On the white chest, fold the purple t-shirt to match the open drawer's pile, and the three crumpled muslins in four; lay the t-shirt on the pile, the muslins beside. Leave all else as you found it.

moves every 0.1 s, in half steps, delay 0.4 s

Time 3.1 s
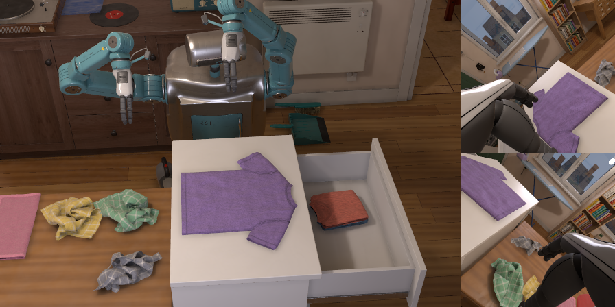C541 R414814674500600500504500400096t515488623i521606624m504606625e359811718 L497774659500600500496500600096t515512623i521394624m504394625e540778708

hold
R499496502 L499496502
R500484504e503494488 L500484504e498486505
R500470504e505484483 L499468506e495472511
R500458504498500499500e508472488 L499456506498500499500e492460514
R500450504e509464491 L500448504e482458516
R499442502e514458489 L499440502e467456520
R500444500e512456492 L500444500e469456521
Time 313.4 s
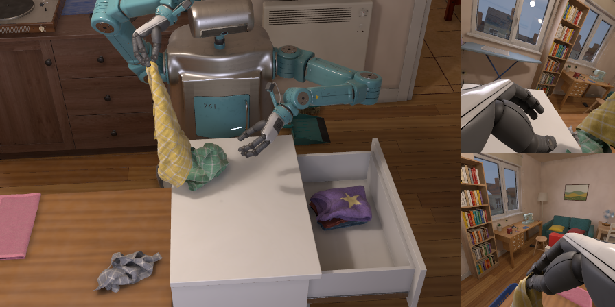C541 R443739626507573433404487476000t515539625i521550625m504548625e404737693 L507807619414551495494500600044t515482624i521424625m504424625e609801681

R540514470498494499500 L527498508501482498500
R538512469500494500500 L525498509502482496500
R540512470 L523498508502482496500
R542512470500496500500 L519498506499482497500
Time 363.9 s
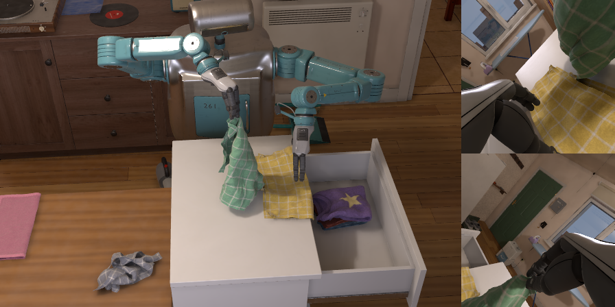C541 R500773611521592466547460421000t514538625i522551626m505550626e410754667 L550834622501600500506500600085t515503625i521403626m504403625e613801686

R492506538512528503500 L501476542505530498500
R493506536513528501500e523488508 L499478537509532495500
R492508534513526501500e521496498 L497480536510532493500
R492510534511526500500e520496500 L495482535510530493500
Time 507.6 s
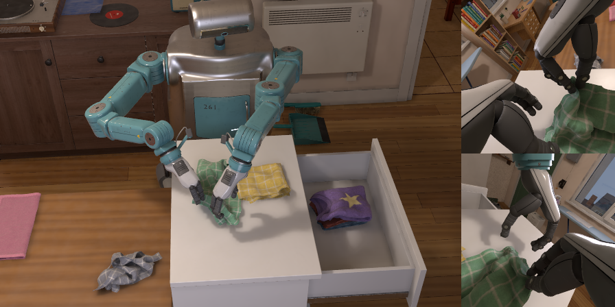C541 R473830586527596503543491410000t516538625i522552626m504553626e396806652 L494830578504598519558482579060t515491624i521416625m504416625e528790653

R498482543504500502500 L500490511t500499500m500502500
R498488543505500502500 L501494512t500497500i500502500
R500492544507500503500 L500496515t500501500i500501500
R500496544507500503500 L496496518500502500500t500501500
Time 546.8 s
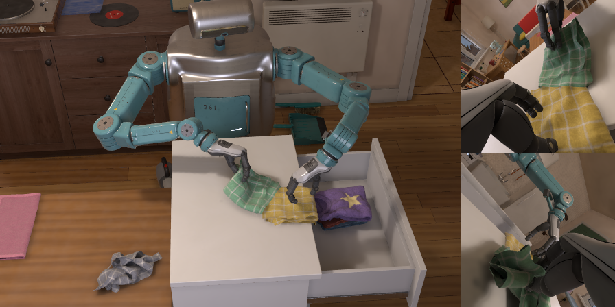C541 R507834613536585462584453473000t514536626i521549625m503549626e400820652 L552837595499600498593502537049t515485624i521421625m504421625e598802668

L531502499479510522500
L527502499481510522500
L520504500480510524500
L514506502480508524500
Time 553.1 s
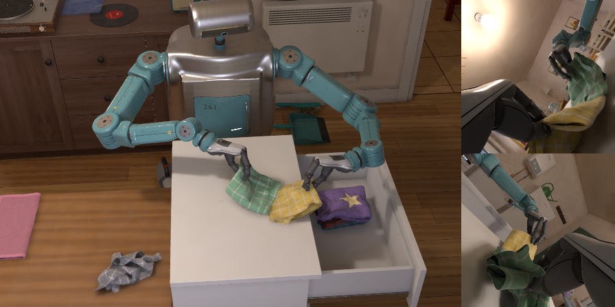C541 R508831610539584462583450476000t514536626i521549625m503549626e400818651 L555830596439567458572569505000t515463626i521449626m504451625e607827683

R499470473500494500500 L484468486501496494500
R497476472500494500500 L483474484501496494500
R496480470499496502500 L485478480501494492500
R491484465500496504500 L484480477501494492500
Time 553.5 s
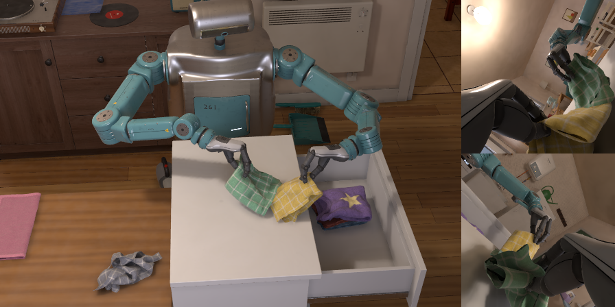C541 R508823606541584464584450479000t514536626i521549625m503549626e401812650 L552819594445571456576564508000t515463626i521449626m504451625e607821681

R488486462500494504500 L484484473501494494500
R487488459 L483486469501496494500e481474474
R485490456501496503500 L484488462501496492500
R485490456500496504500 L484490462501494492500
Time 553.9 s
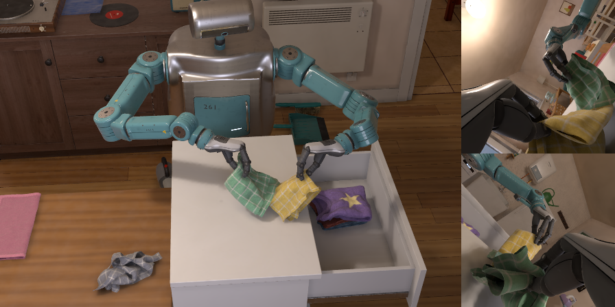C541 R507818600541584465585451482000t514536626i521549625m503549626e403808649 L549813590451574455579560512000t515463626i521450626m504451625e605817677

R487494461500496504500 L488494468501494494500
R491498472 L491498476500496496500
R494500484 L495500487
hold
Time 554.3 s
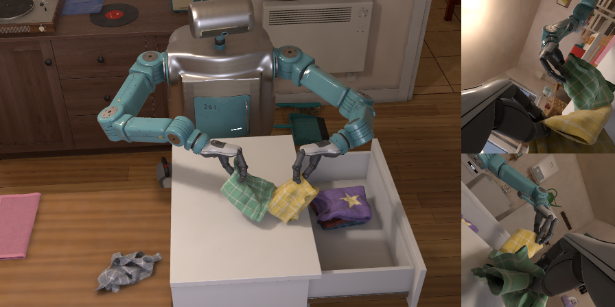C541 R504816591540585467587453485000t514536626i521549625m503549626e407807648 L545811583456577454582555515000t515463626i521450626m504451625e601812671

hold
hold
hold
hold
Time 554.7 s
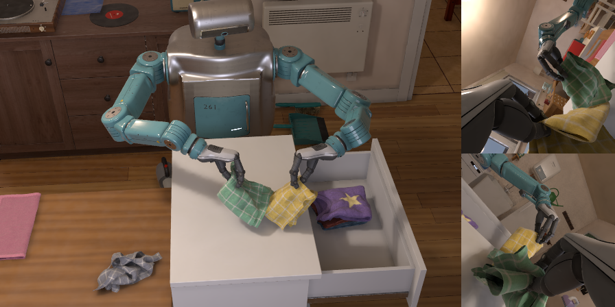C541 R502815586539586468588455486000t514536626i521549625m503549626e410807647 L544811578459579453583553517000t515463626i521450626m504451625e597810667

hold
hold
R500500500500498500500
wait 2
R494496499 L494496499
R487494499501500503500 L485494500501500498500
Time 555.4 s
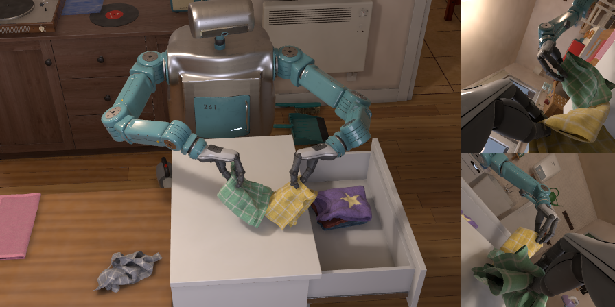C541 R502815586539586468588455486000t514536626i521549625m503549626e410807647 L544810579460579453583553517000t515463626i521450626m504451625e597810667

R479490497500500504500 L472490499502500496500
R473490497501500507500 L466488498500500496500
R471488496 L464488497500500496500
R471488496502500505500 L464488497502500495500
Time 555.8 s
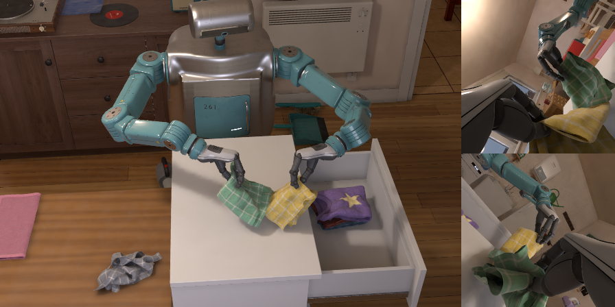C541 R502815586540586468588455487000t514536626i521549625m503549626e410807647 L543810578459579453583553517000t515463626i521450626m504451625e597810667

R471488496501500507500e488480503 L464488497502500495500
R473488497501500507500 L466488498500500496500
R477490498500500504500 L471490500
R483494499 L480492500501500498500
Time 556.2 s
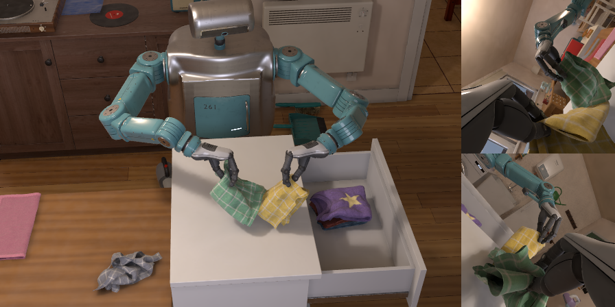C541 R497813585536588469590458487000t514536626i521549625m503549626e408805647 L537808578462580454585550517000t515463626i521450626m504451625e594808665

R492496499499500502500 L489496500501500498500
hold
L500500500
hold
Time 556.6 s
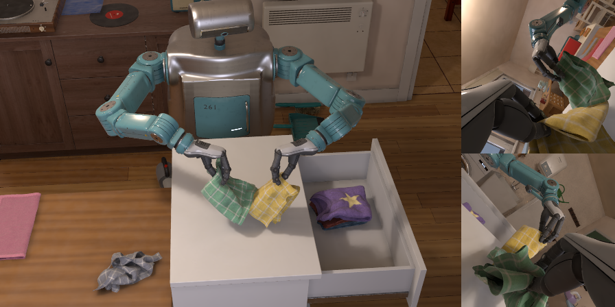C541 R491811585533589469591462486000t514536626i521549625m503549626e406802648 L530806578464581454586548518000t515463626i521450626m504451625e591805662

hold
B500501500
B500506500
B501515500
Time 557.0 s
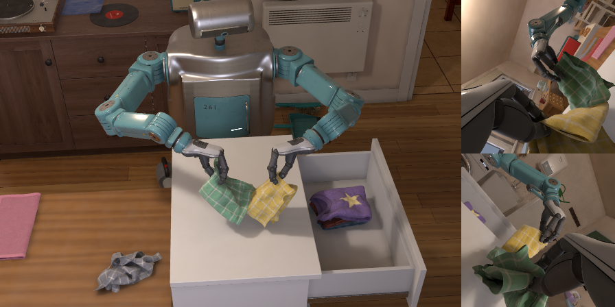C541 R490810584532589469592462487000t514536626i521549625m503549626e406801648 L529805578465582454587547518000t515463626i521450626m504451625e591805662

B502526500
B502536500
B502545500
B503552500
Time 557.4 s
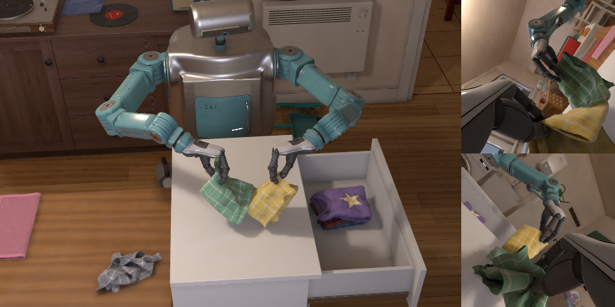C541 R491810584532589469592462486000t514536626i521549625m503549626e407801648 L530805578465582454587547518000t515463626i521450626m504451625e591805662

R502500501 B504558500
B504562499
B504565499
B504567500
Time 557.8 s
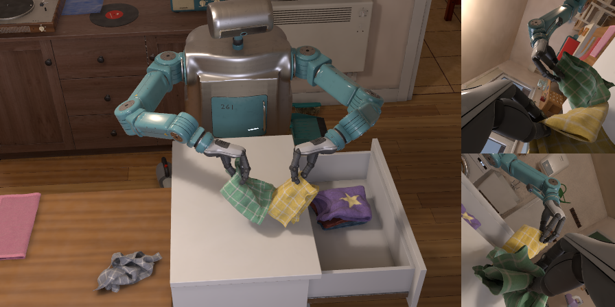C541 R508810584532589469592462487000t514536626i521549625m503549626e421801648 L547805578465582454587547518000t515463626i521450626m504451625e606805662

B504566500
B504564500
B504560500
B503555500
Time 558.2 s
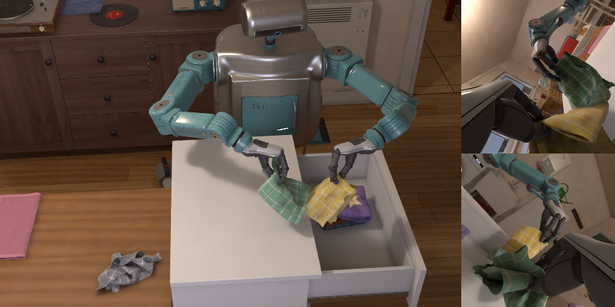C541 R536810584532589469592462486000t514536626i521549625m503549626e448801647 L575805577465582454587547518000t515463626i521450626m504451625e633805661

B503549500
B502541499
B502532499
B501523500
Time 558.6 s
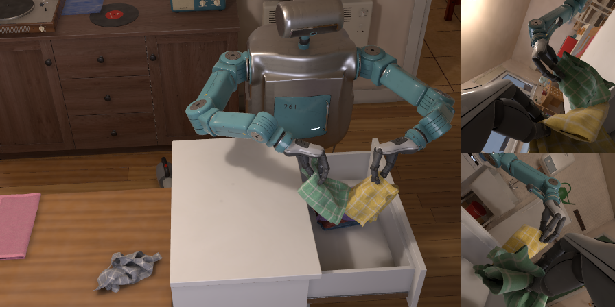C541 R561810583532589469592463486000t514536626i521549625m503549626e477801647 L600805576465582454587547518000t515463626i521450626m504451625e661805660

B501512500
hold
hold
hold
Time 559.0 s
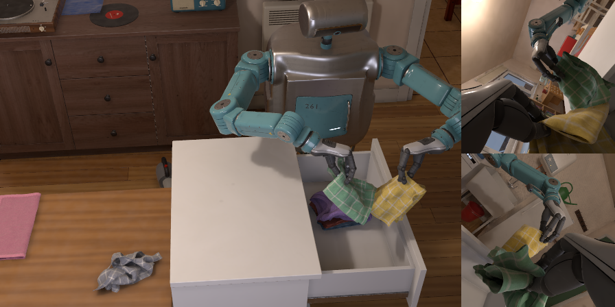C541 R581810583532590469592463486000t514536626i521549625m503549626e495801647 L619805576465582455587547517000t515463626i521450626m504451625e680805660

hold
hold
hold
hold
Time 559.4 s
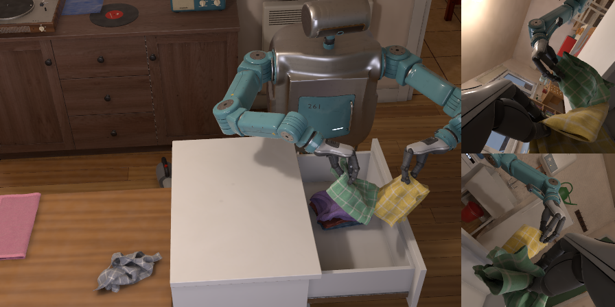C541 R582810583532589469592462486000t514536626i521549625m503549626e498801646 L620805576465582455587547517000t515463626i521450626m504451625e683805660

hold
hold
hold
hold
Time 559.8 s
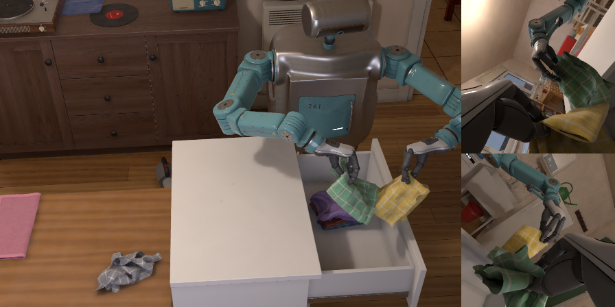C541 R582810583532589469592462486000t514536626i521549625m503549626e498801646 L621805576465582455587547517000t515463626i521450626m504451625e683805660

hold
hold
hold
hold
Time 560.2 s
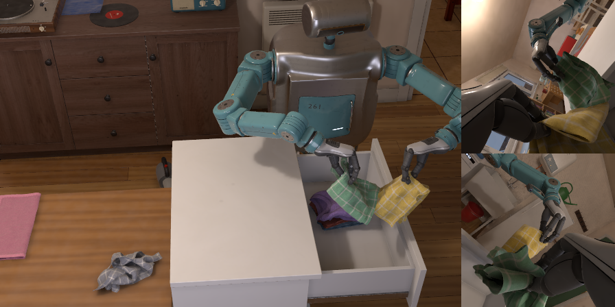C541 R582810583532589469592462486000t514536626i521549625m503549626e498801646 L621805576465582455587547517000t515463626i521450626m504451625e683805660

hold
R500510500501500503500 L498512499501500498500
R498524499500500504500 L496524500
R498538499500500509500 L494540499502500496500
R497548497501500512500 L494548499501500494500
R499552497503500512500 L492554499501500494500
R499554497503500512500 L492554499501500494500
R498552499501500512500 L492556499501500494500
R498552499501500512500 L492554499501500494500
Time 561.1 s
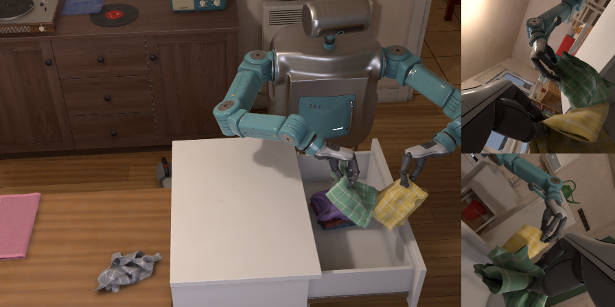C541 R582815583529591469593466486000t514536626i521549625m503549626e498803646 L620810576466583455587546518000t515463626i521450626m504451625e683807660

R499552497501500513500 L489556500502500495500
R502552496502500514500e510504498 L491554500502500495500e497514501
R503552499502500514500 L492556499501500492500t501487496e497510501
R503550499502500516500 L492554499502500490500
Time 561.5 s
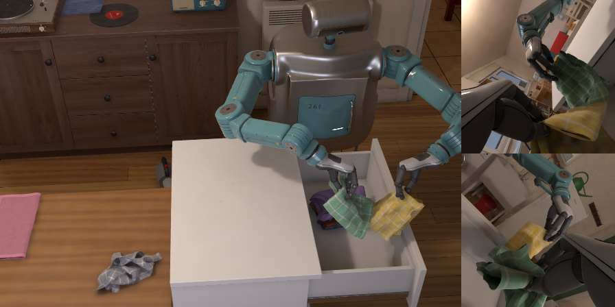C541 R581826582521593471596474486000t514536626i521549625m503549626e499806646 L619822576470584455589541518000t515463626i521450626m504451625e683811660

R503552499503500519500 L491554500503500488500
R503554497504502521500 L491554500503500488500
R505552498504500521500 L490554498501500487500
R505548498503500519500 L492554499502500486500
